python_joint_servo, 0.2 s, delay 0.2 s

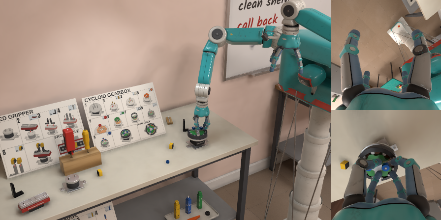R joints 77 62 -124 90 -84 34 114, 416 -414 101, 0 0 -100, -25 97 0, 30, tips 0 -22 123, 23 0 122, 0 22 123, -22 0 123. L joints 111 42 -63 85 -64 109 -16, 409 92 607, 0 0 -100, 0 -100 0, 126, tips 0 73 123, 73 0 123, 0 -73 123, -73 0 123. Torso joints 626. Base. Camera 1551 1070 1151, -47 -76 -45, -85 53 -1
right.servo_j([1.336, 1.088, -2.168, 1.564, -1.469, 0.597, 1.990])
right.gripper.move(0.030)
right.move_thumb(0.000, -0.022, 0.123)
right.move_index(0.023, 0.000, 0.122)
right.move_middle(0.000, 0.022, 0.123)
right.move_ring(-0.022, 0.000, 0.123)
left.servo_j([1.940, 0.735, -1.104, 1.482, -1.122, 1.906, -0.282])
left.gripper.move(0.126)
left.move_thumb(0.000, 0.073, 0.123)
left.move_index(0.073, 0.000, 0.123)
left.move_middle(0.000, -0.073, 0.123)
left.move_ring(-0.073, 0.000, 0.123)
torso.move(0.626)
base.move(0.000, 0.000, 0.000)

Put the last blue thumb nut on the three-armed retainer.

right.servo_j([1.366, 1.115, -2.169, 1.598, -1.472, 0.617, 1.994])
right.gripper.move(0.031)
right.move_index(0.023, 0.000, 0.123)
left.servo_j([1.940, 0.735, -1.104, 1.484, -1.121, 1.906, -0.281])
